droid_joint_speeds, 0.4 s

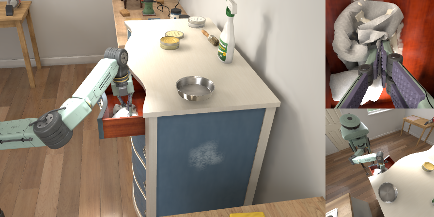R joints 35 108 -73 86 -79 103 -36, 775 94 1006, 14 0 -99, 99 0 14, 3. Torso joints 592. Camera 719 -1046 1780, 15 82 -56, 99 -16 2

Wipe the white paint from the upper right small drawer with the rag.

[0.00, 0.00, 0.00, 0.00, 0.00, 0.00, 0.00, 0.95, 0.000]
